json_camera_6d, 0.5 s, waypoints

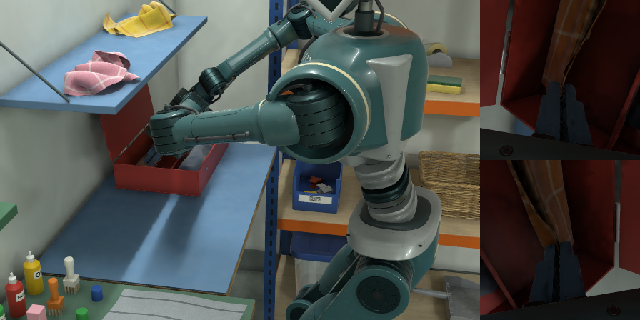R -190 -90 1922, -56 59 58, -78 -61 -13, 3. L -233 -1 1730, -58 60 55, 77 62 13, 3. Base. Camera 799, 0 -91 -42
{"right": {"position": [-0.190, -0.090, 1.922], "rotation": [-0.275, 0.530, -0.802, -0.781, -0.609, -0.135], "gripper": 0.003}, "left": {"position": [-0.233, -0.001, 1.730], "rotation": [0.264, -0.497, 0.827, 0.772, 0.622, 0.128], "gripper": 0.003}, "base": [0.000, 0.000, 0.000]}

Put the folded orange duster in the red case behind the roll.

{"right": {"position": [-0.173, -0.068, 1.928], "rotation": [-0.230, 0.523, -0.821, -0.894, -0.447, -0.034], "gripper": 0.005}, "left": {"position": [-0.216, 0.021, 1.734], "rotation": [0.228, -0.499, 0.836, 0.890, 0.455, 0.029], "gripper": 0.005}, "base": [0.000, 0.000, 0.000]}
